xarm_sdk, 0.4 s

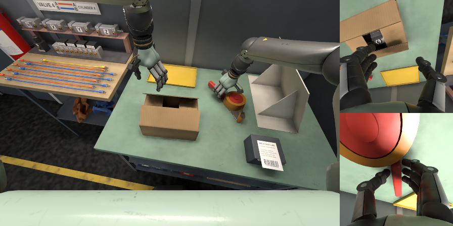R 687 -302 38, 16 9 -98, -51 86 0, 26, tips 0 -23 145, 23 21 147, 0 21 147, -23 19 147. L 554 82 245, -2 -1 -100, 47 88 -2, 92, tips 0 56 145, 23 -54 146, 0 -54 146, -23 -54 147. Base. Head 0 55. Camera 128 -1 624, 57 0 -82, 0 -100 0
right.set_servo_cartesian([686.5, -302.3, 37.5, -179.8, 10.3, -149.3])
right.set_gripper_position(177)
right.move_thumb(0.0, -23.2, 145.2)
right.move_index(23.0, 20.9, 146.6)
right.move_middle(0.0, 20.8, 146.7)
right.move_ring(-23.0, 19.2, 146.9)
left.set_servo_cartesian([554.1, 82.2, 245.0, -179.0, -0.6, 151.7])
left.set_gripper_position(621)
left.move_thumb(0.0, 55.6, 145.3)
left.move_index(23.0, -54.2, 146.3)
left.move_middle(0.0, -54.1, 146.4)
left.move_ring(-23.0, -54.5, 146.8)
base.move(0.0, 0.0, 0.0)
head.move(0.0, 55.1)

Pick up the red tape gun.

right.set_gripper_position(21)
right.move_thumb(0.0, -5.4, 139.7)
right.move_index(23.0, 10.7, 144.2)
right.move_middle(0.0, 10.3, 144.1)
right.move_ring(-23.0, 8.6, 144.2)
left.set_servo_cartesian([554.2, 82.2, 245.0, -179.0, -0.6, 151.7])
left.set_gripper_position(623)
left.move_thumb(0.0, 55.7, 145.2)
left.move_index(23.0, -54.7, 147.1)
left.move_middle(0.0, -54.2, 146.3)
left.move_ring(-23.0, -54.6, 146.7)
